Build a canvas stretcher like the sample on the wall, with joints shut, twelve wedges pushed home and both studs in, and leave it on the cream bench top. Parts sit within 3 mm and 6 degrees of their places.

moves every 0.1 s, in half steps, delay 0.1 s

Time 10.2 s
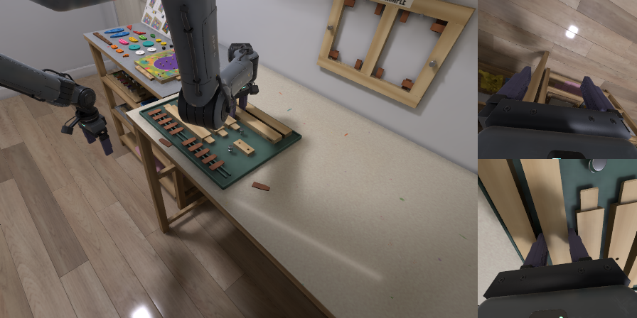C544 R505642459500600500428500431040e485578373 L378676440500600500418500558094e358557380

R524458469500512500500
R542476448498518500500
R558492428498524500500
R565498421500528500500
R568500415500530500500
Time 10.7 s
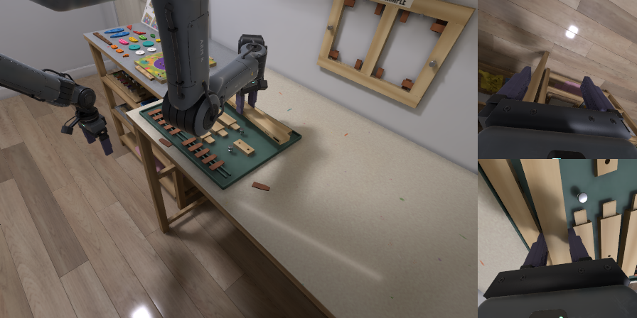C544 R514633448500600500419500441040e478579367 L378676440500600500418500558094e358557380

R568500415500530500500
R568500417500530498500
R568500417498532498500
R568500415498532500500
R566498415500530500500
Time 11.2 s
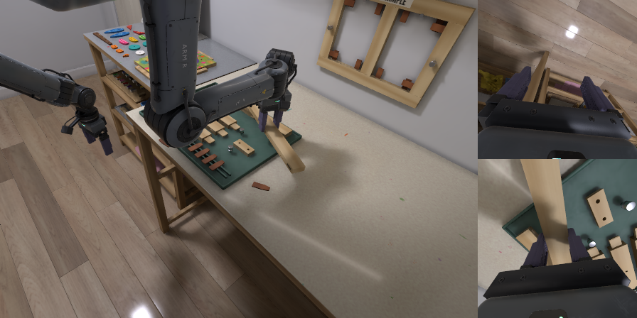C544 R533634424500600500405500468040e472579359 L378676440500600500418500557094e358557380

R564498415500530498500
R566500413500530498500
R566500413500530500500
R566500415498530500500
R564500415498530500500
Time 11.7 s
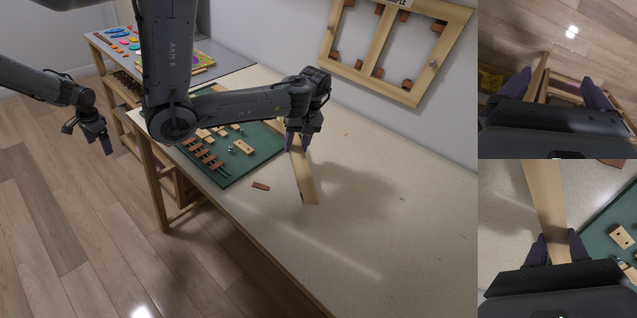C544 R549634402500600501400500493040e470578362 L378676440500600500418500558094e358557380

R566498413500530498500
R564498412500532498500
R564498412498532500500
R564498412498530500500
R564498414500530498500
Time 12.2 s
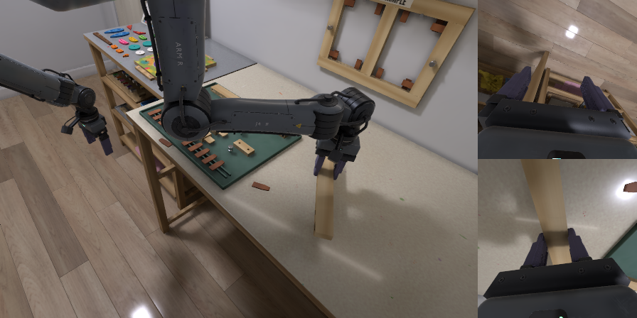C544 R568634375499600500404499526040e479579365 L378676440500600500418500557094e358557380

R564500412500530498500
R561500410498530500500
R561498410498530500500
R561496410500530500500
R560498412500530500500
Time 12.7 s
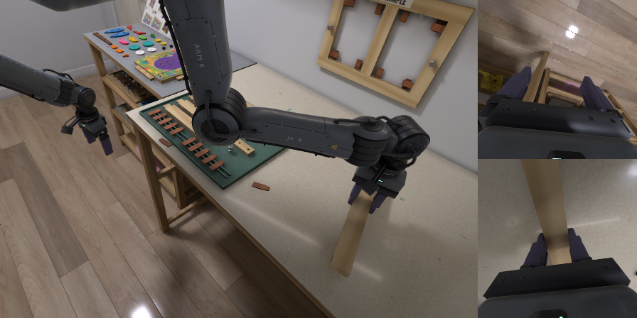C544 R585634350499600500415499553040e496578361 L379676440500600500418500558094e358557380

R558502414500528498500
R548514430498524498500
R532528450498518500500
R517532472
R505524489500502498500
